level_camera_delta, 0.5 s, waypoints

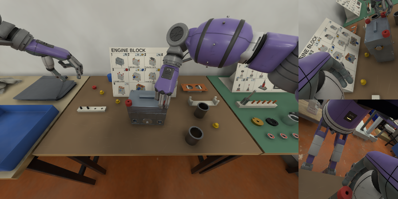R 66 287 270, -1 100 1, -42 0 -91, 23, tips 14 26 124, 24 65 125, 6 64 125, -10 40 65. L -322 223 354, 0 100 -1, -86 0 -50, 38, tips 15 -21 124, 23 -73 126, 7 -74 125, -10 -40 66. Base. Head 0 45. Camera 1264, 0 71 71, 100 0 0

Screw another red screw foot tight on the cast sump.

R499500501500618500480t504531489i498486495m499485494r500500495 L500500500i500500500m500500500r500500500 B500500500 E500500
